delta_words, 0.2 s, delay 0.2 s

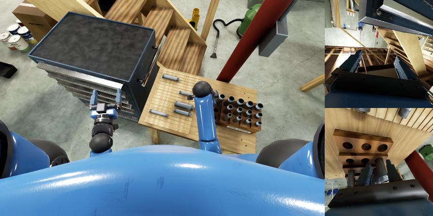R 286 688 354, 52 83 19, -16 -12 98, 41. L -244 523 308, -9 5 99, -100 0 -9, 94. Base. Head 0 66. Camera 1601, 0 91 41, 100 0 0

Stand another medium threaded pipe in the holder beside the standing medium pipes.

R left 50 up 6 near 18 tipaway 5 cw 4 tipleft 24 close 11 L right 0 B500500500
